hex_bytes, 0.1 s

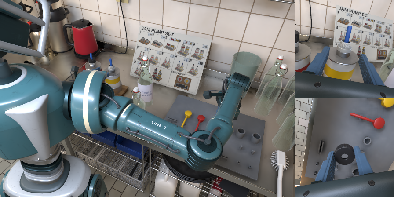R 287 671 594, -7 99 8, -7 -8 99, 37. L -231 658 909, 65 0 76, 76 0 -65, 60. Base. Camera 819, 0 68 73, 100 0 0

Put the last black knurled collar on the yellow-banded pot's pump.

8818AA7D87F080E73EFFF800800800800800800742800800800
